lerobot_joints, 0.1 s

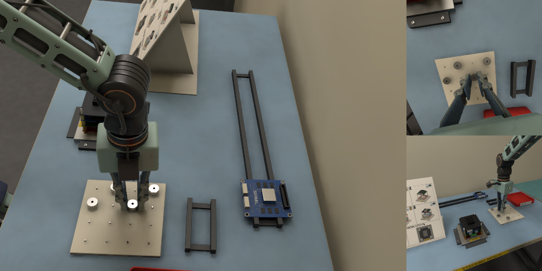R joints 21 25 15 102 -8 54 -101, 506 -81 34, 0 0 -100, 99 13 0, 18. Torso joints 225. Base. Camera 585 -499 675, 6 68 -73, 100 1 9
{"j1.pos": 21.2, "j2.pos": 25.2, "j3.pos": 14.6, "j4.pos": 101.7, "j5.pos": -7.7, "j6.pos": 54.2, "j7.pos": -100.7, "grip.pos": 13, "t1.pos": 225.1, "forward.pos": 0.0, "left.pos": 0.0, "turn_left.pos": 0.0}

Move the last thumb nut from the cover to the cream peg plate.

{"j1.pos": 21.2, "j2.pos": 25.2, "j3.pos": 14.6, "j4.pos": 101.8, "j5.pos": -7.7, "j6.pos": 54.1, "j7.pos": -100.7, "grip.pos": 21, "t1.pos": 225.0, "forward.pos": 0.0, "left.pos": 0.1, "turn_left.pos": 0.0}
